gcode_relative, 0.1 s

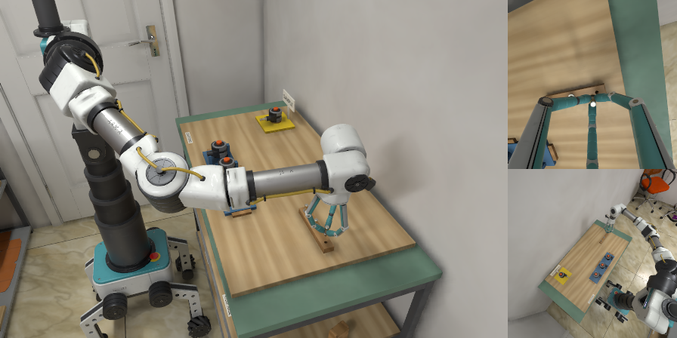R 576 -519 84, 5 17 -98, -69 -70 -16, 6, tips 0 -9 199, 9 5 199, -7 4 199. Base. Camera 211 -1129 782, 22 78 -59, 96 -29 -3

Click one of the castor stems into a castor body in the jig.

G91 G1 X-2.7 Y2.7 Z5.7 A4.9 B-2.3 C-0.3 S2.3
